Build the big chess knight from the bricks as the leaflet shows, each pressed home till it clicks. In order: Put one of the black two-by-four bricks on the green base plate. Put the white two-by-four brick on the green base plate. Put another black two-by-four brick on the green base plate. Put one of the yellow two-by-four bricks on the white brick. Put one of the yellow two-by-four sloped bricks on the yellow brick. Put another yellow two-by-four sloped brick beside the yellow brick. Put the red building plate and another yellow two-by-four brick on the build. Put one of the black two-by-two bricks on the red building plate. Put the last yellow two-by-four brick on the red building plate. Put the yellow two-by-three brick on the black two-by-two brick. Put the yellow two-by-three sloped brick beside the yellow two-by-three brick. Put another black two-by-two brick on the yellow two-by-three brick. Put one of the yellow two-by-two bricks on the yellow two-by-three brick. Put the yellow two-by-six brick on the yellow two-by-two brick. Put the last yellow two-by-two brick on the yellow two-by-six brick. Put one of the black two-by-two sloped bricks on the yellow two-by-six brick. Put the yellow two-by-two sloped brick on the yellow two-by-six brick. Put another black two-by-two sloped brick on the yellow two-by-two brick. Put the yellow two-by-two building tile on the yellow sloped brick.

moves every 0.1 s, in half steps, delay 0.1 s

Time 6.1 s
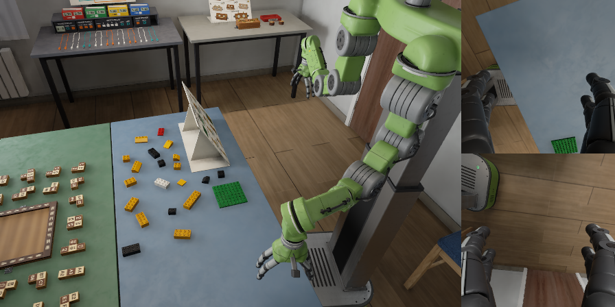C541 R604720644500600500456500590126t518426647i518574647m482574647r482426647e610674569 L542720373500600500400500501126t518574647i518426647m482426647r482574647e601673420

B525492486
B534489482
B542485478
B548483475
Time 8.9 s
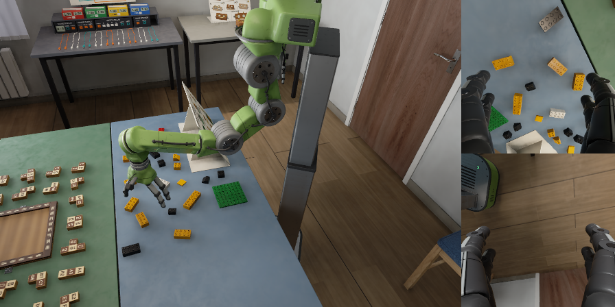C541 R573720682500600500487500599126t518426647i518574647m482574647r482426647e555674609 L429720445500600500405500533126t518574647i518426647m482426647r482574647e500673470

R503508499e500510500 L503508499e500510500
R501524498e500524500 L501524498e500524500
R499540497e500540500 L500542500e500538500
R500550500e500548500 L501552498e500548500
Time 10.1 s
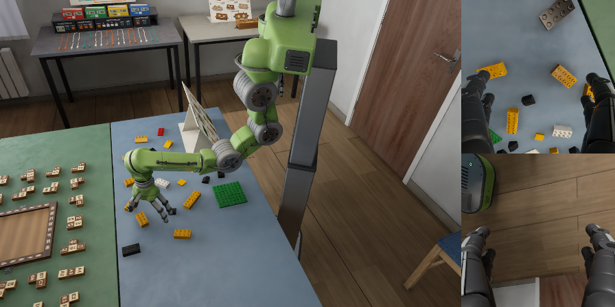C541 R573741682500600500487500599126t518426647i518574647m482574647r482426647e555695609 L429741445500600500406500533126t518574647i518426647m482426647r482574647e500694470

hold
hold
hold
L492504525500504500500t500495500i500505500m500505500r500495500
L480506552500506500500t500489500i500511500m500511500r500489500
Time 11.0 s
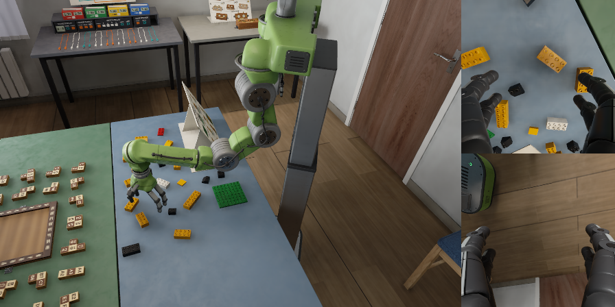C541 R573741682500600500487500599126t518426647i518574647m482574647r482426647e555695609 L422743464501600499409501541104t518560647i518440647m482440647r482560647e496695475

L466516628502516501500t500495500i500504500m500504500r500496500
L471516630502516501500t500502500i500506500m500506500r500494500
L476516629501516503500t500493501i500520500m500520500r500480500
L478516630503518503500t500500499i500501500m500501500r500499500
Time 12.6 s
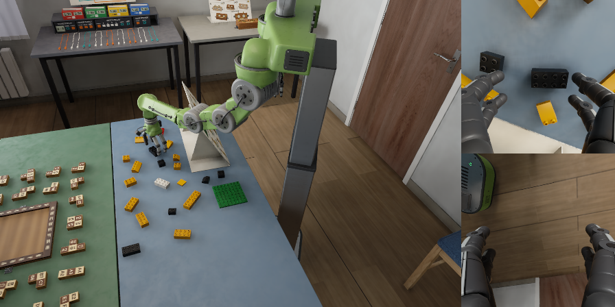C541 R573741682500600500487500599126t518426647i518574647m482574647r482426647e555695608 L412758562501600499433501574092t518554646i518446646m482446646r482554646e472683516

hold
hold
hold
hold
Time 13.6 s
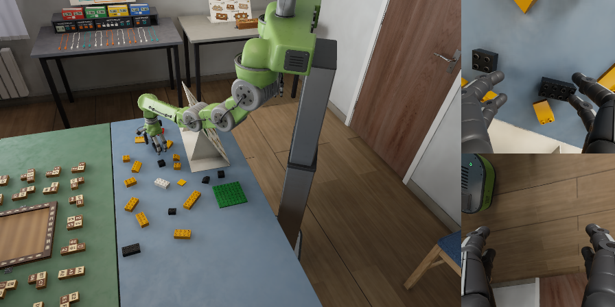C541 R573741682500600500487500599126t518426647i518574647m482574647r482426647e555695608 L412759563500600500433500574092t518554646i518446646m482446646r482554646e472683516

L503474497
L503458499
L503452499
L501464498
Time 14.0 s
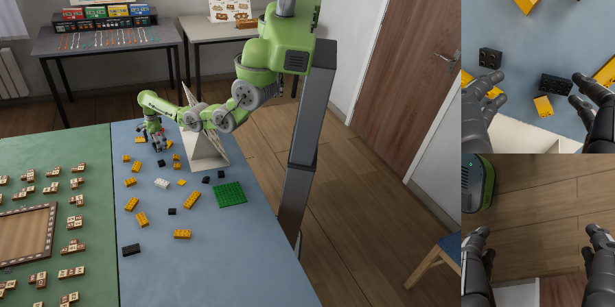C541 R573741682500600500487500599126t518426647i518574647m482574647r482426647e555695608 L412751563500600501433500574092t518554646i518446646m482446646r482554646e473682515

hold
L501496498
hold
B500499499
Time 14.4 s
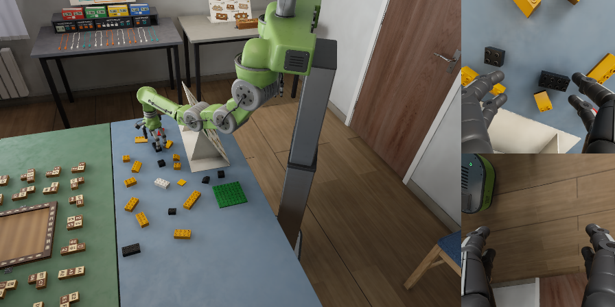C541 R573741682500600500487500599126t518426647i518574647m482574647r482426647e555695608 L412750563500600500433500574092t518554646i518446646m482446646r482554646e473682515

B499493489
B496482472
B493473456
B493470452
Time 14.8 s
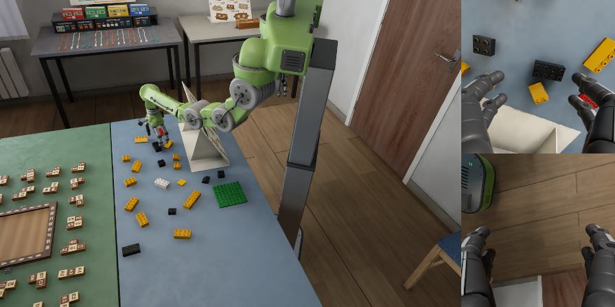C541 R586740684501600501494499600126t518426647i518574647m482574647r482426647e564695614 L417750577501600501438500579092t518554646i518446646m482446646r482554646e476682526

B494474460
B497485478
L496500488
R489484482
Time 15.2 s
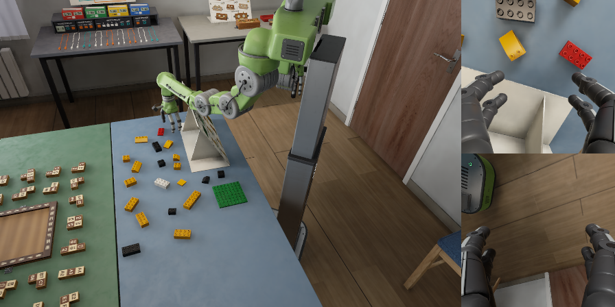C541 R604743691499600499502501600126t518426647i518574647m482574647r482426647e575695619 L428749596500600499445501583092t518554646i518446646m482446646r482554646e480682538

hold
hold
hold
hold
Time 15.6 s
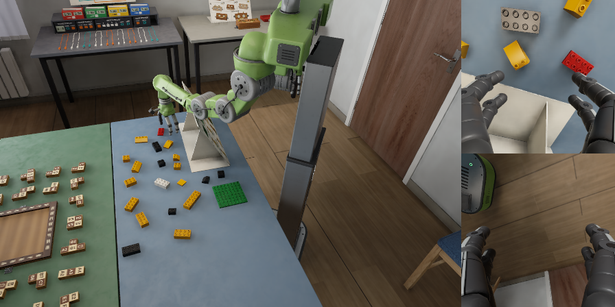C541 R602740688500600500501500600126t518426647i518574647m482574647r482426647e574695619 L425750593501600501444500583092t518554646i518446646m482446646r482554646e479682538

L505498504499500502500
hold
hold
hold
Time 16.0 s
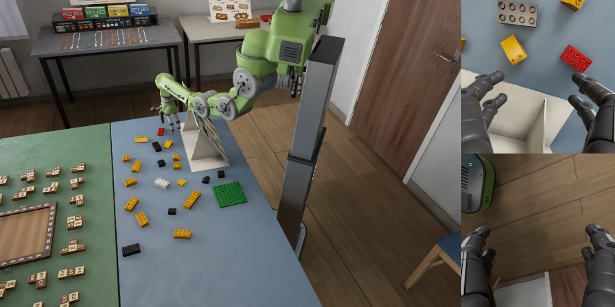C541 R603741689500600500501500600126t518426647i518574647m482574647r482426647e575695619 L426750594500600500444500583092t518554646i518446646m482446646r482554646e480682538

L498500493500482500500
L495500490500462500500
L489502484500440500500
L484504478500424500500
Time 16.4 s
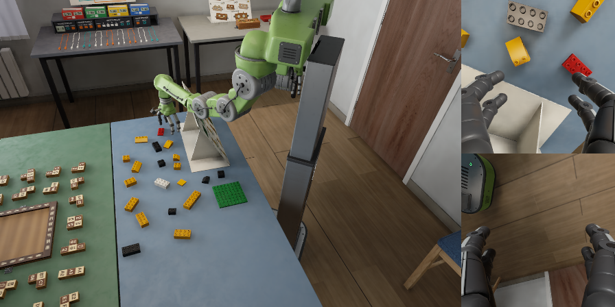C541 R603741689500600500501500600126t518426647i518574647m482574647r482426647e575695619 L425750592500600500426500567092t518554646i518446646m482446646r482554646e479683537

L482504473500414500500
L480504472500412500500
L482506473500412500500
L481504475500412500500
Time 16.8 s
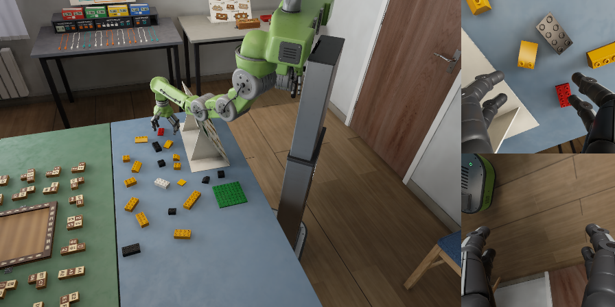C541 R603741689500600500501500600126t518426647i518574647m482574647r482426647e575695619 L420751587500600500401500511092t518554646i518446646m482446646r482554646e477684535

L483504475500414500500
L481504475500414500500
L481506475500412500500
L481506475500412500500
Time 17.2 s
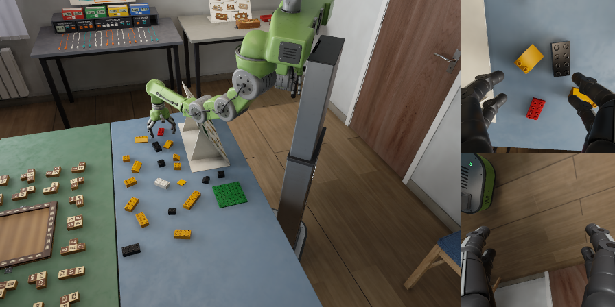C541 R603741689500600500501500600126t518426647i518574647m482574647r482426647e575695619 L416753583500600500413500451092t518554646i518446646m482446646r482554646e475685533

L482506473500412500500
L482506473502412501500
L481506475500414500500
L481506475500414500500
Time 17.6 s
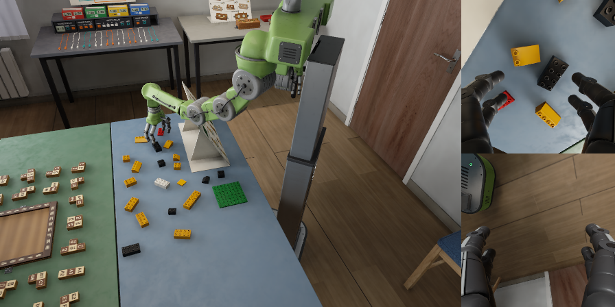C541 R603741689500600500501500600126t518426647i518574647m482574647r482426647e575695619 L412754578500600500459501409092t518554646i518446646m482446646r482554646e473686531

L481508475500414500500
L484510473500412500500
L483510475500418500500
L484510478500426500500
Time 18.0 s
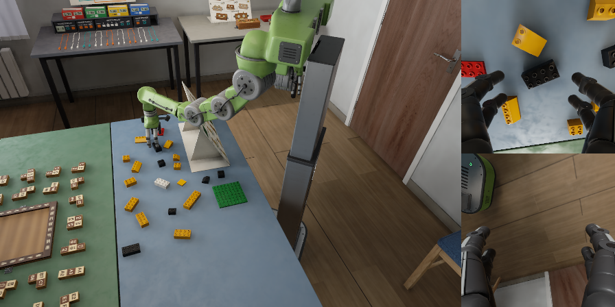C541 R603741689500600500501500600126t518426647i518574647m482574647r482426647e575695619 L408756573501600500519500402092t518554646i518446646m482446646r482554646e471686529

L489510482500442500500
L492508487499458502500
L496508492499478502500
L499502496
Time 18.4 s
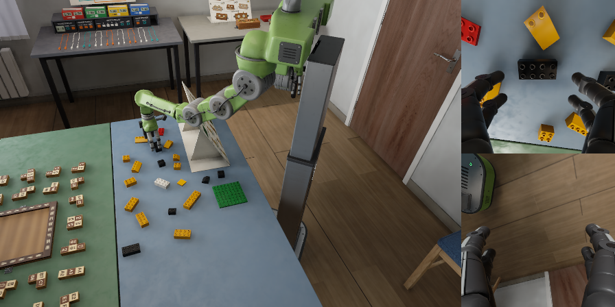C541 R603741689500600500501500600126t518426647i518574647m482574647r482426647e575695619 L406759570500600500549500413092t518554646i518446646m482446646r482554646e470685528

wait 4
L503498499
hold
L503498499
hold
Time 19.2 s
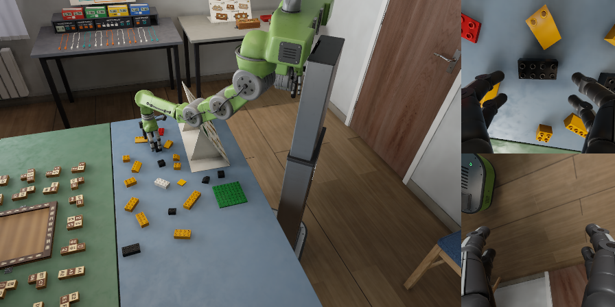C541 R603741689500600500501500600126t518426647i518574647m482574647r482426647e575695619 L406759571500600500549500413092t518554646i518446646m482446646r482554646e470686528

hold
L501518498t500494500i500506500m500506500r500494500
L501536498t500488500i500512500m500512500r500488500
L503538499i500513500m500513500r500487500
L501528498t500492500i500513500m500513500r500487500
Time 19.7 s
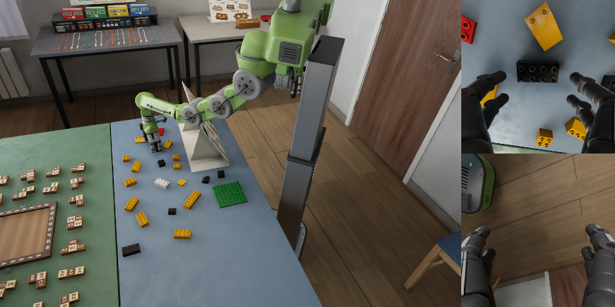C541 R603741689500600500501500600126t518426647i518574647m482574647r482426647e575695619 L406764571500600500549500413077t518546647i518453646m482453646r482547646e469685529

L501514498502500501500i500505500m500505500r500495500
Lt500497500i500505500m500505500r500495500
L501496498t500497500
Lt500499500i500502500m500502500r500498500
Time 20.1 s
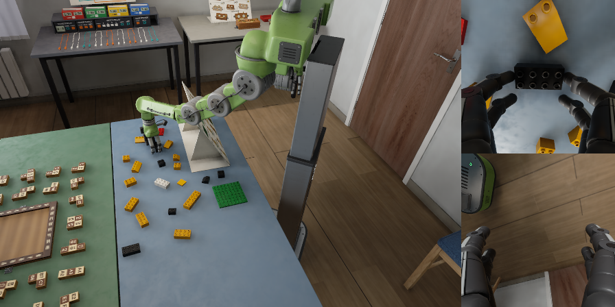C541 R603741689500600500501500600126t518426647i518574647m482574647r482426647e575695619 L406766571500600500549500413063t518540647i518461646m482461646r482539646e469684529

Lt500490499i500516498m500515498r500485498
Lt500480496i500529493m500528493r500472493
Lt500475494i500535490m500534490r500466490
L501488498t500474493i500536488m500525491r500475491
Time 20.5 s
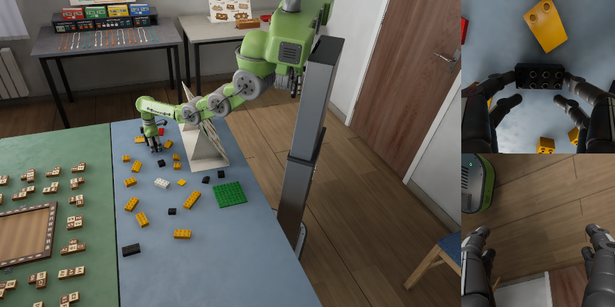C541 R603741689500600500501500600126t518426647i518574647m482574647r482426647e575695619 L406766571500600500549500413058t518538646i518464646m482480643r482520643e469684529

L503472497t500468491i500541485m500518493r500482493
L503446497m500508497r500492497
L501432496
L501446498
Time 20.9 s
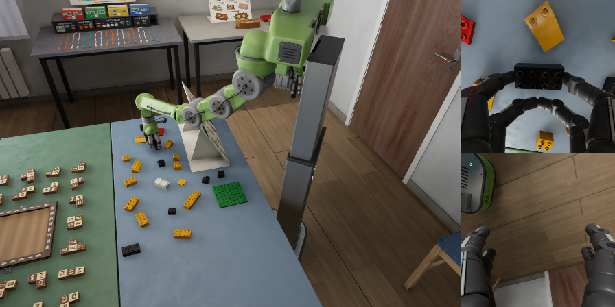C541 R603741689500600500501500600126t518426647i518574647m482574647r482426647e575695619 L406759571500600501549501413057t518537646i518464646m482494639r482506639e471686528

hold
hold
hold
hold
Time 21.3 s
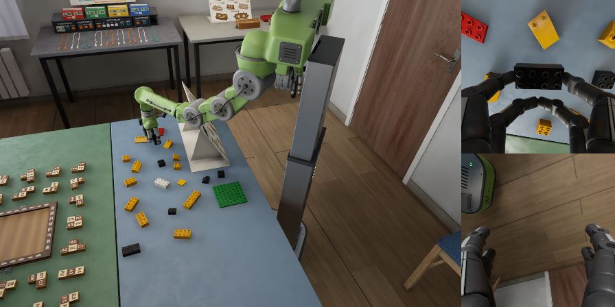C541 R603741689500600500501500600126t518426647i518574647m482574647r482426647e575695619 L406754571500600500549500413057t518537646i518464646m482494639r482506639e471686528

hold
B498505508
B494514523
L500498494 B490525540
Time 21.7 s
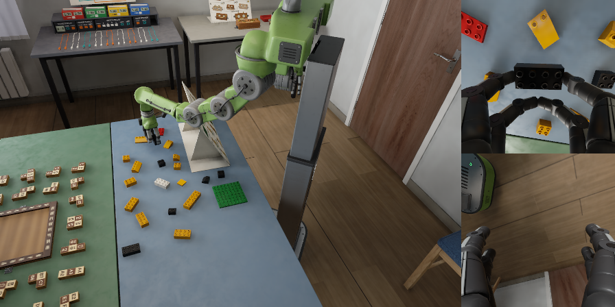C541 R600742689500600500500500600126t518426647i518574647m482574647r482426647e572695617 L406754568500600500550500414057t518537646i518464646m482494639r482506639e471686523

B487534554
B484540564
B481543571
B481544572
